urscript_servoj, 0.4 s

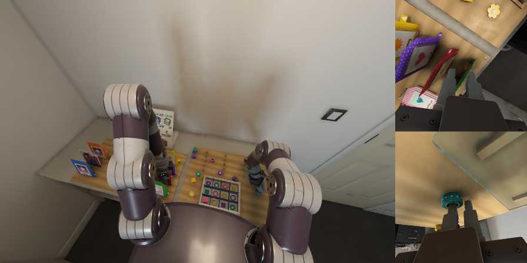R joints 1 50 50 63 -44 46 -21, 382 -304 866, -29 -49 -82, 86 -51 0, 14. L joints 14 29 3 147 5 0 -88, 284 246 1020, 1 0 -100, -93 -36 -1, 20. Torso joints 836. Base. Camera 20 17 1710, 65 14 -74, 21 -98 0
servoj([0.0151, 0.8812, 0.8656, 1.0934, -0.7662, 0.7980, -0.3678]) # right
rq_move(217) # right
servoj([0.2484, 0.5028, 0.0582, 2.5705, 0.0793, 0.0025, -1.5292]) # left
rq_move(201) # left
set_torso([0.836])
set_base([0.000, 0.000, 0.0000])

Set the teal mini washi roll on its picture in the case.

servoj([0.0149, 0.8817, 0.8636, 1.0930, -0.7644, 0.8005, -0.3704]) # right
rq_move(233) # right
servoj([0.2487, 0.5000, 0.0632, 2.5676, 0.0806, 0.0032, -1.5309]) # left
set_base([0.000, 0.000, 0.0003])
